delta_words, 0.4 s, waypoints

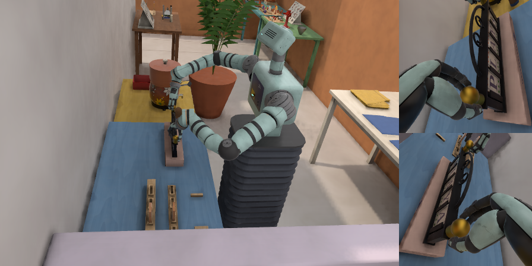R -74 939 1674, 0 100 1, -28 1 -96, 33, tips 13 16 105, 18 62 105, 3 61 106. L -39 940 1353, 1 100 -1, 69 -1 -72, 34, tips 12 -16 105, 18 -62 106, 3 -62 105. Base. Camera 1113, 5 55 83, 100 -9 0

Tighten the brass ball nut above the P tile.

R near 1 ccw 46 tipright 1 close 1t500500500i500501500m500501500 L left 1 up 1 away 2 ccw 45 open 1t500499500i500500500m500501500 B500500500
